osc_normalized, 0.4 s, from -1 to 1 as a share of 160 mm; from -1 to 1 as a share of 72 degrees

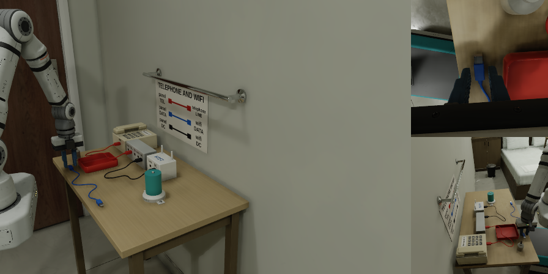R 288 324 26, -1 0 -100, 97 26 -1, 25. Base. Camera 327 -1073 598, 35 88 -33, 93 -37 1

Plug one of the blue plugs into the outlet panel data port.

[0.003, -0.003, -0.060, 0.000, 0.000, 0.000, 0.55, 0.000, 0.000, 0.000]
